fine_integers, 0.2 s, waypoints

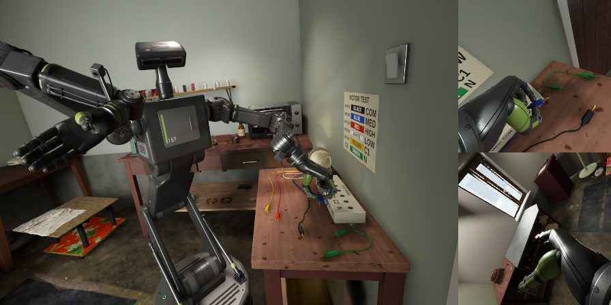R 409 -402 402, 89 -44 -13, -46 -84 -28, 96, tips 15 -12 123, 21 106 124, 4 106 125, -13 107 122, -28 104 102. L 583 197 72, 15 -7 -99, -93 -34 -12, 1, tips 18 -34 106, 19 -57 108, 7 -44 68, -10 -41 60, -22 -40 55. Base. Camera 908 -408 449, -76 59 -27, 64 76 -13
40905,-40159,40208,21291,-8281,19875,9600,1493,-1209,12304,2112,10567,12423,394,10634,12532,-1255,10670,12162,-2816,10437,10222,58267,19696,7170,-25338,17828,-2563,115,1781,-3431,10586,1859,-5668,10814,657,-4424,6753,-977,-4144,6013,-2169,-4040,5461,0,0,0

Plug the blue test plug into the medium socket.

40909,-40157,40207,21294,-8286,19872,9600,1492,-1200,12307,2112,10562,12425,393,10631,12533,-1256,10666,12164,-2816,10434,10224,56712,24854,8273,-23162,18331,-123,0,1774,-3679,10474,1897,-5354,10667,656,-4421,6653,-977,-4194,5873,-2157,-4035,5359,4,-5,0
